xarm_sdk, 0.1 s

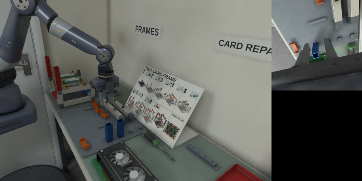R 380 -377 161, 0 1 -100, 98 -21 0, 37. Base. Camera -62 -953 547, 68 61 -41, 68 -73 5
arm.set_servo_cartesian([379.9, -377.0, 161.2, -179.9, -0.3, 78.1])
arm.set_gripper_position(284)
base.move(0.0, 0.0, 0.0)

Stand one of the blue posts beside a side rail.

arm.set_servo_cartesian([388.3, -426.2, 141.6, -180.2, 0.0, 78.1])
